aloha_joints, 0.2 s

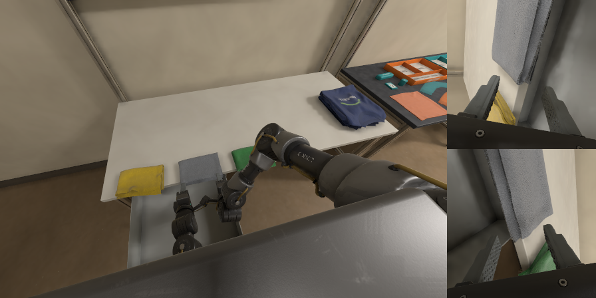R joints 60 3 -138 96 -25 -94 73, 449 -79 868, 86 0 -51, 51 0 86, 59. L joints -17 -7 -30 98 34 -21 -102, 438 88 870, 85 0 -52, -52 0 -85, 58. Torso joints 918. Base. Head -14 54. Camera 121 -18 1603, 56 -14 -81, -25 -97 0
[-0.297, -0.119, -0.532, 1.710, 0.589, -0.365, -1.772, 0.53, 1.050, 0.046, -2.417, 1.675, -0.434, -1.640, 1.280, 0.53, 0.918, 0.000, 0.000, 0.000, -0.248, 0.950]

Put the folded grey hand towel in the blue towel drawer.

[-0.257, -0.132, -0.527, 1.657, 0.579, -0.343, -1.752, 0.55, 1.054, 0.037, -2.427, 1.656, -0.431, -1.630, 1.286, 0.53, 0.918, 0.000, 0.000, 0.000, -0.249, 0.950]
